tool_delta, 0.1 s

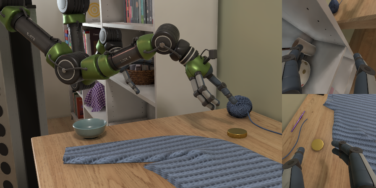R 204 254 918, 36 75 -56, -78 -9 -62, 73, tips 0 -75 146, 12 15 147, -12 15 147. L 13 257 1338, 82 53 -23, -55 60 -58, 126, tips 0 75 145, 12 -74 147, -12 -74 147. Camera 350, -1 24 97, 100 3 0

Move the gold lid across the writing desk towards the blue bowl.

R508493511499500500501i500500500m500500500 L500500500
